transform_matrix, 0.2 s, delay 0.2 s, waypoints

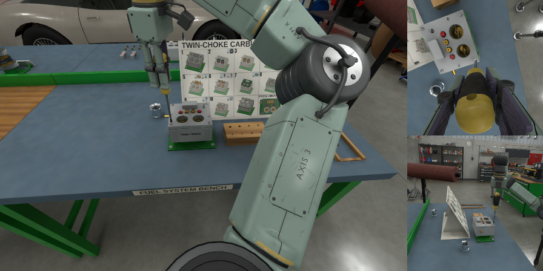R 618 207 1127, 0 0 -100, -100 3 0, 30. Base. Head 13 45. Camera 236 18 1334, 69 15 -70, 22 -98 0
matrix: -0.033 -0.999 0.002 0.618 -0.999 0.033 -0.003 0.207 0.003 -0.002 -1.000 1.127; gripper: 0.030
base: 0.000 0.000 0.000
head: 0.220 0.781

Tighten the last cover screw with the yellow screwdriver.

matrix: 0.790 -0.613 0.004 0.616 -0.613 -0.790 0.000 0.208 0.003 -0.002 -1.000 1.127; gripper: 0.023
